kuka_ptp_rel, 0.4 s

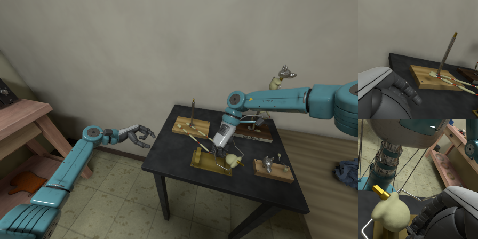R joints 105 36 -124 76 -41 72 84, 460 -218 916, -9 -14 -99, -51 86 -8, 0, tips 15 37 123, 20 50 124, 5 51 125. L joints 43 18 -21 66 87 -65 1, 568 80 915, -32 -81 -50, -93 36 0, 28, tips 16 -17 125, 15 -76 125, 6 -43 74. Torso joints 314. Base. Head -6 40. Camera 151 -9 1379, 76 -8 -64, -10 -99 0

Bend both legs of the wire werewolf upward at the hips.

R: PTP_REL {A1 1.66, A2 0.57, A3 0.35, A4 1.00, A5 0.19, A6 1.12, A7 1.03}
R: SET_thumb({thumb_x 0.7, thumb_y 6.9, thumb_z -3.7})
R: SET_index({index_x 0.0, index_y -3.7, index_z -2.6})
R: SET_middle({middle_x 0.1, middle_y -3.4, middle_z -2.5})
L: GRIP(28.0)
